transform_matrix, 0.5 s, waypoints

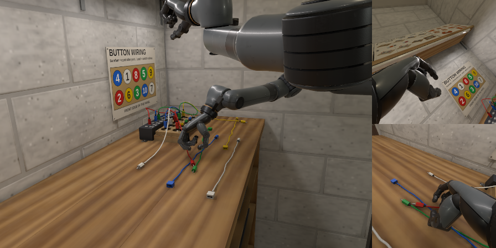R 503 61 894, -24 40 -89, 92 37 -9, 9, tips 17 28 108, 26 65 109, 6 44 75, -13 40 67. L 543 121 1289, 70 -42 -58, -49 30 -82, 12, tips 16 -27 124, 25 -66 125, 6 -44 75, -13 -40 67. Base. Camera 152 840 1226, 42 -87 -27, -90 -43 -2
right matrix: -0.291 0.925 -0.245 0.503 0.841 0.369 0.395 0.061 0.456 -0.091 -0.885 0.894; gripper: 0.009; thumb: 0.017 0.028 0.108; index: 0.026 0.065 0.109; middle: 0.006 0.044 0.075; ring: -0.013 0.040 0.067
left matrix: -0.511 -0.493 0.704 0.543 -0.860 0.297 -0.416 0.121 -0.004 -0.818 -0.575 1.289; gripper: 0.012; thumb: 0.016 -0.027 0.124; index: 0.025 -0.066 0.125; middle: 0.006 -0.044 0.075; ring: -0.013 -0.040 0.067
base: 0.000 0.000 0.000

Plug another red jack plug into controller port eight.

right matrix: -0.602 0.698 -0.387 0.498 0.656 0.709 0.258 0.084 0.455 -0.098 -0.885 0.881; gripper: 0.013; thumb: 0.017 0.025 0.108; index: 0.025 0.066 0.109; middle: 0.006 0.044 0.074; ring: -0.013 0.040 0.066
left matrix: -0.509 -0.494 0.705 0.542 -0.861 0.290 -0.418 0.121 0.002 -0.819 -0.573 1.289; index: 0.026 -0.066 0.125; middle: 0.006 -0.044 0.076
base: 0.000 0.000 -0.001
